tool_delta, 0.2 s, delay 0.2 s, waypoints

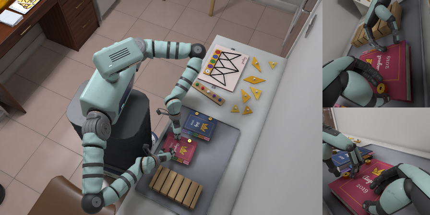R 7 1390 542, 8 71 70, 99 -1 -11, 22, tips 13 22 104, 20 57 105, 5 57 105. L 53 1390 627, -1 100 1, -30 -1 95, 23, tips 13 -22 105, 20 -57 105, 5 -57 106. Base. Camera 1438, -1 87 50, 100 2 0

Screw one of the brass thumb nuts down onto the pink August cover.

R498499503500500501502t500500500i500500500m499504502 L500498502501500417499t500501500i500501500m499501500 B501500500
